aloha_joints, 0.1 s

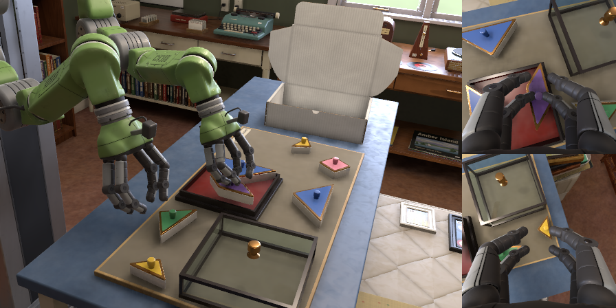R joints 15 -16 75 67 44 -125 134, 559 -325 158, 42 -11 -90, -26 -97 0, 34, tips 18 -25 147, 18 25 147, -18 25 147, -18 -25 147. L joints -28 5 71 27 149 87 -103, 639 -76 98, 49 -15 -86, -28 -96 0, 26, tips 18 21 146, 18 -21 147, -18 -13 145, -18 13 145. Torso joints 734. Base. Camera 934 -919 620, -31 83 -46, 92 38 6
[-0.497, 0.093, 1.245, 0.467, 2.592, 1.514, -1.799, 0.20, 0.018, 0.021, 0.146, 0.018, -0.021, 0.147, -0.018, -0.013, 0.145, -0.018, 0.013, 0.145, 0.260, -0.286, 1.317, 1.174, 0.763, -2.175, 2.333, 0.27, 0.018, -0.025, 0.147, 0.018, 0.025, 0.147, -0.018, 0.025, 0.147, -0.018, -0.025, 0.147, 0.734, 0.000, 0.000, 0.000]

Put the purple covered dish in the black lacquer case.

[-0.497, 0.092, 1.246, 0.468, 2.593, 1.514, -1.800, 0.21, 0.018, 0.021, 0.146, 0.018, -0.020, 0.147, -0.018, 0.003, 0.138, -0.018, -0.003, 0.138, 0.261, -0.285, 1.316, 1.173, 0.763, -2.175, 2.332, 0.27, 0.018, -0.025, 0.147, 0.018, 0.025, 0.147, -0.018, 0.025, 0.147, -0.018, -0.025, 0.147, 0.734, 0.000, 0.000, 0.000]
